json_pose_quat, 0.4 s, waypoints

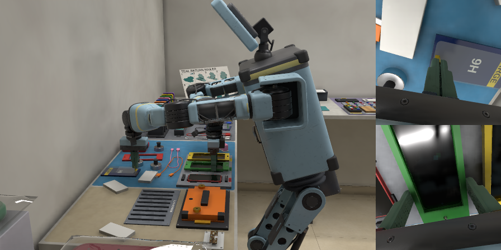R 265 4 883, -1 -1 -100, 0 -100 1, 83. L 599 56 890, 1 0 -100, 100 0 1, 1. Base. Camera 170 1534 1486, 13 -95 -27, -99 -13 -2
{"right": {"position": [0.265, 0.004, 0.883], "rotation": [0.004, 1.000, 0.002, -0.005], "gripper": 0.083}, "left": {"position": [0.599, 0.056, 0.890], "rotation": [0.003, 0.706, 0.709, 0.004], "gripper": 0.001}, "base": [0.000, 0.000, 0.000]}

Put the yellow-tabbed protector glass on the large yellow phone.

{"right": {"rotation": [0.001, 1.000, 0.002, 0.000], "gripper": 0.080}, "left": {"position": [0.599, 0.057, 0.893], "rotation": [0.001, 0.705, 0.709, 0.002], "gripper": 0.003}, "base": [-0.001, 0.000, 0.000]}
